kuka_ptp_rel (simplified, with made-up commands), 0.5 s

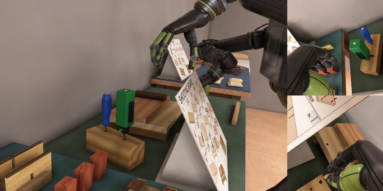R joints 73 23 -99 129 24 -83 84, 360 29 110, 11 4 -99, 88 46 11, 0, tips 15 39 124, 24 54 125, 6 54 125, -10 41 63, -22 39 58. L joints 96 83 -73 117 74 -83 44, 440 395 321, 1 0 -100, -98 -20 -1, 73, tips 15 -3 124, 21 -91 126, 4 -90 125, -13 -91 122, -27 -93 108. Torso joints 444. Base. Camera 399 1058 408, 17 -95 -26, -98 -19 7

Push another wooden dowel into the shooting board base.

R: PTP_REL {A1 0.80, A2 0.66, A3 0.76, A4 -1.71, A5 1.58, A6 3.08, A7 -2.47}
L: PTP_REL {A1 0.02, A2 0.05, A3 0.02, A4 0.07, A5 0.02, A6 -0.01, A7 0.01}
L: GRIP(72.8)
